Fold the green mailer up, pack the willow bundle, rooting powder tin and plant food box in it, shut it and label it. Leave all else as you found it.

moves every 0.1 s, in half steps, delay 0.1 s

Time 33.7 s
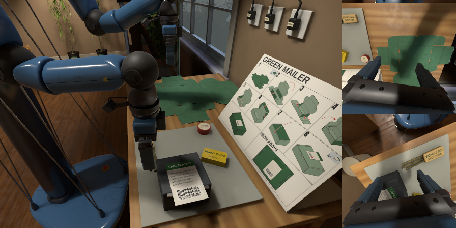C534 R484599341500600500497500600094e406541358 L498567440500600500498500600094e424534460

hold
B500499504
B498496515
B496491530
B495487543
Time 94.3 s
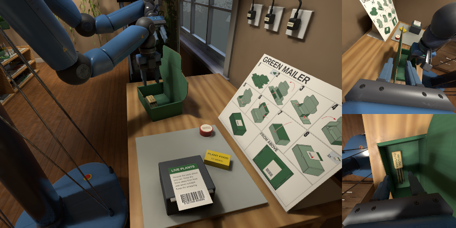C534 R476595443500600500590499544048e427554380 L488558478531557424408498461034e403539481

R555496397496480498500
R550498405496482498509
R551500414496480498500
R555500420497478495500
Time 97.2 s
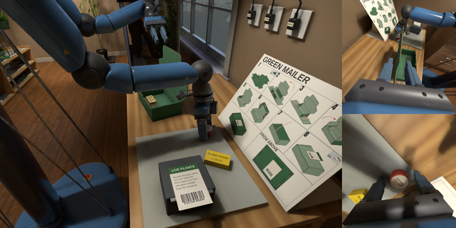C534 R530620388513599495533500595078e446550369 L488558478531557424408498461034e403539481

hold
hold
hold
hold
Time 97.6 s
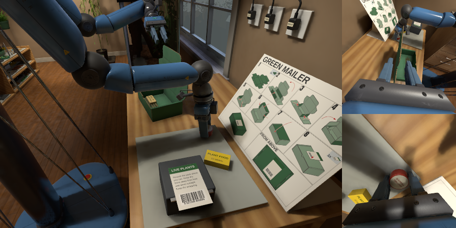C534 R530620388513599495533500595048e446550369 L488558478531557424408498461034e403539481

hold
R500498500500500500493
hold
hold
R499500498
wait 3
R500476500500500500490
R500448500
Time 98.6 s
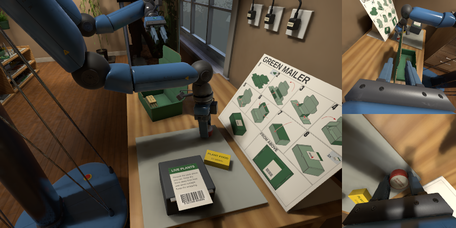C534 R530620388513599495533500595048e446550368 L488558478531557424408498461034e403539481

R500424500
R497412502
R484416505500494500500
R469430511500486500500
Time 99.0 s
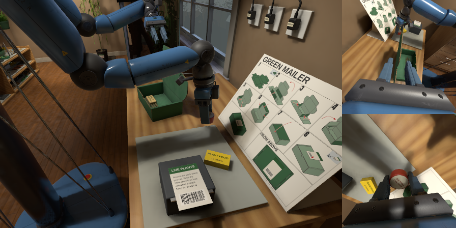C534 R529603388514599496532500595048e445550368 L488558478531557424408498461034e403539481

R447458520498476501500
R426482528498466501500
R420494534501464502500
R426500535501466502500
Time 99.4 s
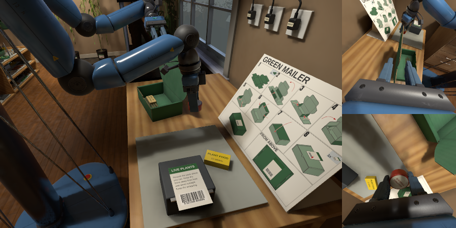C534 R517595393515599498512500599048e437554368 L488558478531557424408498461034e403539481

R434506542500468500500
R442508551500470500500
R449510563501472502500
R455514573501474502500
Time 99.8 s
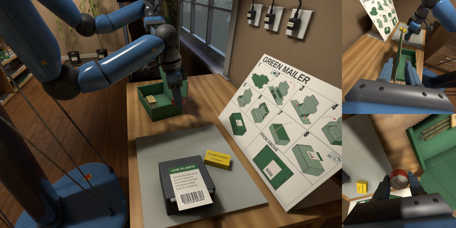C534 R501596406514599502486500599048e425557367 L488558478531557424408498461034e403539481

R461518586500474500500
R466520595500474500500
R472522601500476500500
R477522598501480502500
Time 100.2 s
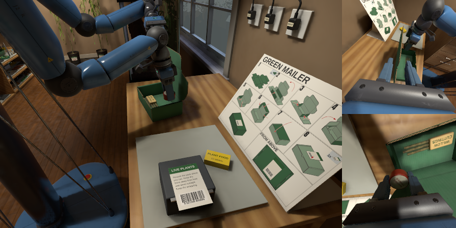C534 R495600423514599504469501595048e425556370 L488558478531557424408498461034e403539481

R488512561503488501500
R496502521
hold
hold
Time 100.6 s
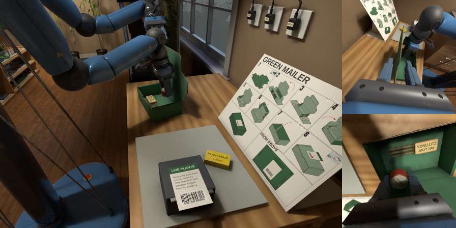C534 R492603435513599506462500592048e428555376 L488558478531557424408498461034e403539481

hold
hold
R500538500
R500574500500498500500
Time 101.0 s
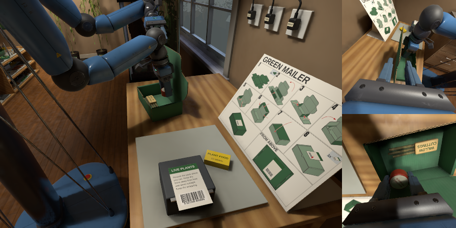C534 R493603434513599506462500592048e428555376 L488558478531557424408498461034e403539481

R500578500
R500566500
R500548500
R500528500500500500513
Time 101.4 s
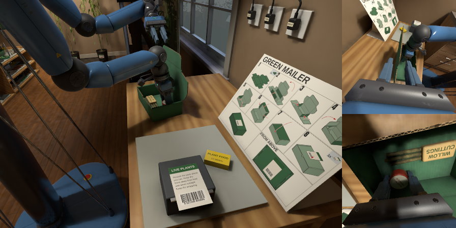C534 R493621434513599506461500592048e428555376 L488558478531557424408498461034e403539481

R499512498
hold
hold
hold
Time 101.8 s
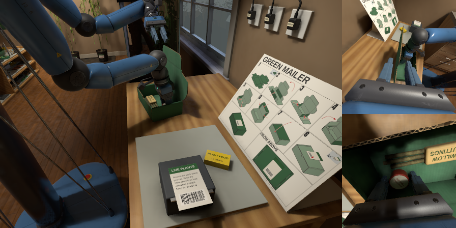C534 R493622434513599506461500592061e428555376 L488558478531557424408498461034e403539481

hold
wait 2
R500450500
R500402500
R500388500
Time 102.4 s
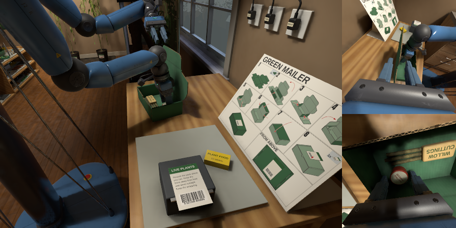C534 R493612434513599506461500592061e427555375 L488558478531557424408498461034e403539481

R499396498
R503428489500504500500
R506462471500510500508
R514482431499522503500
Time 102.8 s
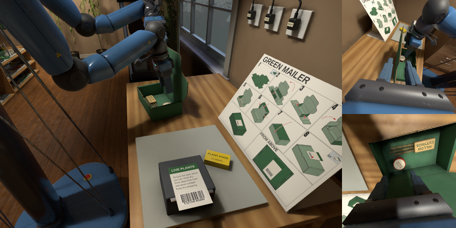C534 R493596431513599506464499593061e428555375 L488558478531557424408498461034e403539481

R520490397501532502514
R521496399501536502500
R521500415501536502511
R525500425501540502500
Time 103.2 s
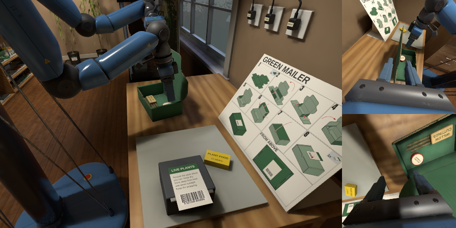C534 R497595413513599504486498599079e425556369 L488558478531557424408498461034e403539481

R531500428502548503505
R537500426502558503500
R542500423502566503500
R548500420505576504500
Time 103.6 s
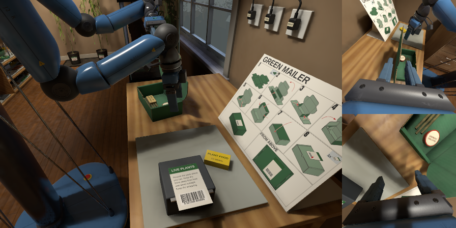C534 R505595394511599501532496595084e427556365 L488558478531557424408498461034e403539481

R551498422505584504505
R552498427503586505500
R552498431503584505500
R551500434502582503500
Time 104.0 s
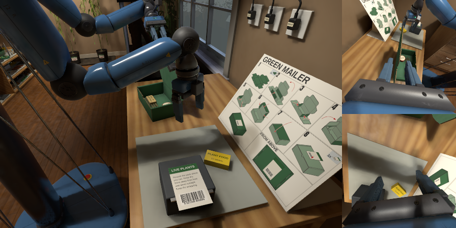C534 R515595379507600499578495562089e434555364 L488558478531557424408498461034e403539481

R550500435504580502505
R548498436504580502500
R548498436505580504500
R550498435505580504500
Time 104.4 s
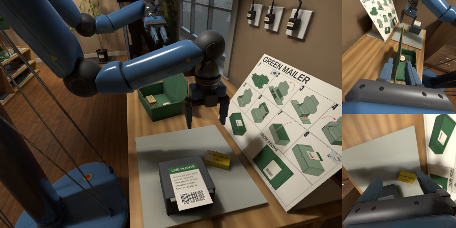C534 R526595365503600499600497504094e444551361 L488558478531557424408498461034e403539481

R546498440502574503500
R528498465501544502500
R510498489500514500500
hold
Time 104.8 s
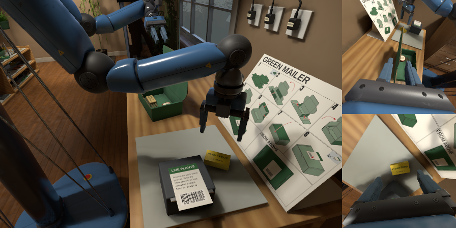C534 R534595354500600501592501462094e454546356 L488558478531557424408498461034e403539481

hold
hold
hold
R500544500
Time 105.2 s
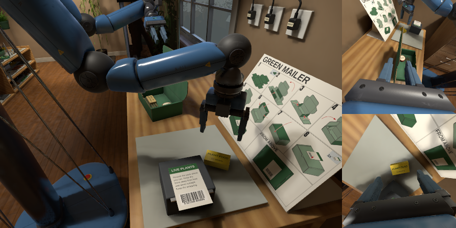C534 R534595354500600500592500462094e454546356 L488558478531557424408498461034e403539481

R501588502
R500602500500498500500
R500594500
R500570500
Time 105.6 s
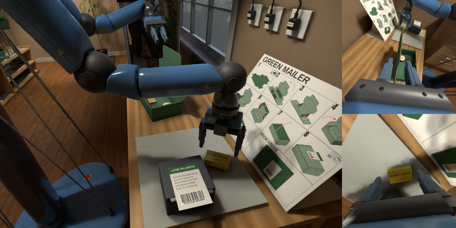C534 R534612355499600500593501463094e454546356 L488558478531557424408498461034e403539481

R500540500
R498518501
hold
hold
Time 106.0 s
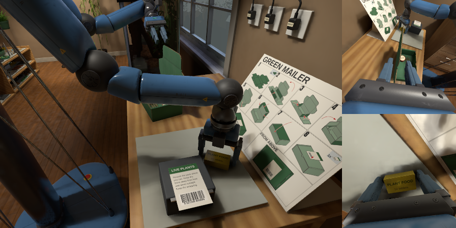C534 R534621355500600500593500463094e455546356 L488558478531557424408498461034e403539481

R500498500500500500474
hold
hold
hold
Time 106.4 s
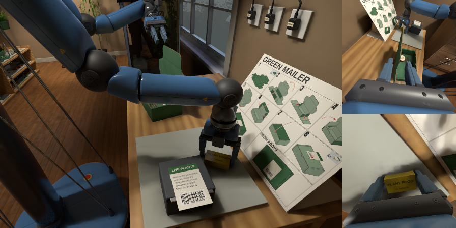C534 R534620355500600500593500463075e456546356 L488558478531557424408498461034e403539481

hold
hold
R499500498500500500493
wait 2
R500500500
hold
R500496500500500500490
R500476500
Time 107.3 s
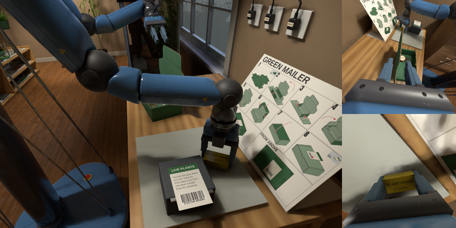C534 R534620355500600500593500463074e455546356 L488558478531557424408498461034e403539481

R500448500
R500422500
R497406502500498500500
R492414510500488500500
